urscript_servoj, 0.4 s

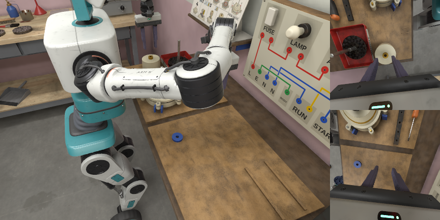R joints 115 50 -107 104 -74 88 -36, 449 -240 153, 1 0 -100, 100 -4 1, 50. L joints 112 69 -98 123 103 -96 -37, 364 292 148, 0 0 -100, -100 2 0, 50. Torso joints 362. Base. Camera 68 -761 649, 25 70 -67, 94 -35 -2
servoj([2.0125, 0.8651, -1.8670, 1.8184, -1.2915, 1.5426, -0.6264]) # right
rq_move(155) # right
servoj([1.9517, 1.1967, -1.7170, 2.1427, 1.7986, -1.6695, -0.6485]) # left
rq_move(156) # left
set_torso([0.362])
set_base([0.000, 0.000, 0.0000])

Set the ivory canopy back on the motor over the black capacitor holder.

servoj([1.8469, 1.2151, -1.7612, 2.1786, 1.6877, -1.5708, -0.6410]) # left
set_base([0.000, 0.000, 0.0003])
